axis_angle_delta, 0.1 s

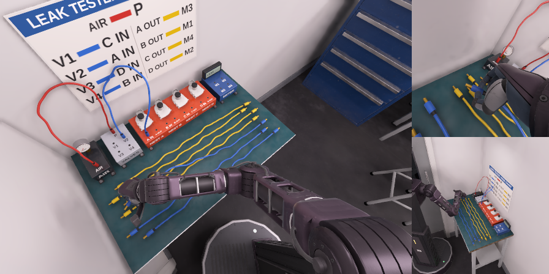R 482 -320 874, 19 24 -95, 82 -58 2, 2, tips 15 27 91, 16 46 92, 6 37 54, -8 34 49, -17 31 46. Base. Camera 270 -212 1525, -7 -44 -89, -100 8 4

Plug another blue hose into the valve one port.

position: 0.9 -2.0 1.3; rotation: -0.45 0.20 0.87 9.2; gripper: 0.0; thumb: 0.3 2.3 -1.4; index: 0.5 -2.0 -1.7; middle: 0.0 0.0 0.0; ring: 0.0 0.0 -0.1; little: 0.1 0.0 0.0
base: 0.0 0.0 0.0
